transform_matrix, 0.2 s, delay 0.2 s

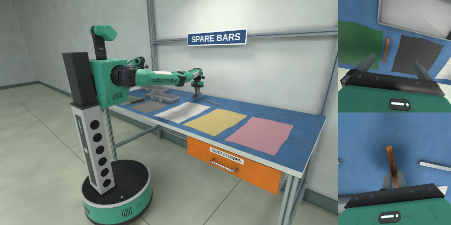R 822 -255 853, 0 0 -100, 7 -100 0, 15. L 484 129 978, 0 0 -100, 0 -100 0, 110. Base. Camera -594 -1219 1332, 68 64 -36, 67 -74 -5
right matrix: 0.998 0.068 0.003 0.822 0.068 -0.998 -0.004 -0.255 0.003 0.004 -1.000 0.853; gripper: 0.015
left matrix: 1.000 0.000 -0.003 0.484 0.000 -1.000 0.001 0.129 -0.003 -0.001 -1.000 0.978; gripper: 0.110
base: 0.000 0.000 0.000

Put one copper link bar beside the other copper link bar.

right matrix: 0.998 0.055 -0.004 0.759 0.055 -0.998 0.001 -0.244 -0.004 -0.002 -1.000 0.893; gripper: 0.000
left matrix: 1.000 0.000 -0.002 0.484 0.000 -1.000 0.001 0.128 -0.002 -0.001 -1.000 0.978
